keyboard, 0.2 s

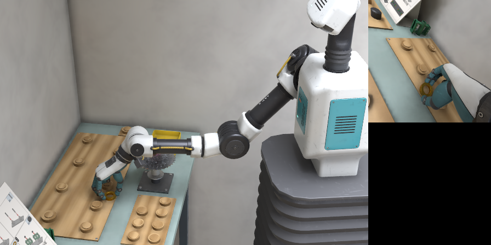R -253 1193 1495, -5 100 -2, -95 -5 -31, 32, tips 15 18 124, 25 64 125, 7 65 125, -10 40 61, -21 39 55. Base. Camera 1208, 0 52 85, 100 0 0

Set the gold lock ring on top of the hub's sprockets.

> x15 thumb 0 1 -1 ring 0 0 -1 little -1 0 -2
